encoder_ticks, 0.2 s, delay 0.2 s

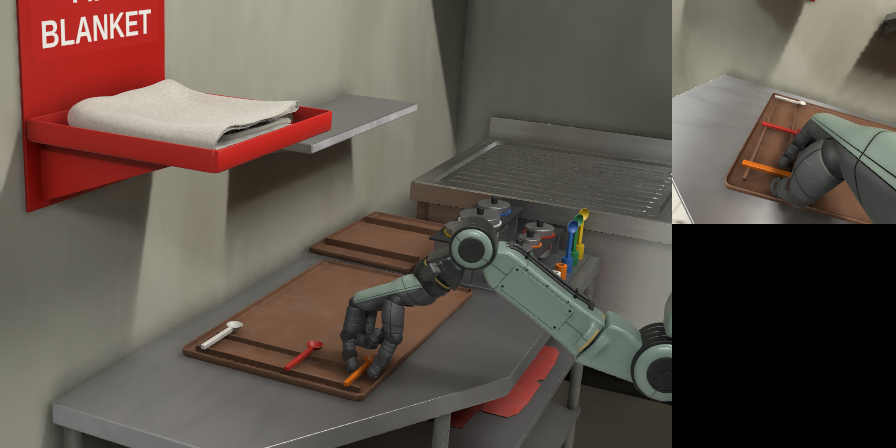R joints -76 14 110 1 -82 30, 185 587 25, -27 22 -94, 60 80 1, 9, tips 19 36 149, 21 75 151, 8 52 90, -13 48 79. Torso joints 545. Base. Camera -1286 713 716, 95 -5 -30, -3 -100 5
1185,2210,3294,2060,1118,2387,9,19,36,149,21,75,151,8,52,90,-13,48,79,545,0,0,2048

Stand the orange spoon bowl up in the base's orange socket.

1185,2210,3294,2060,1118,2387,0,19,45,149,22,63,151,8,52,90,-13,48,79,545,0,0,2048
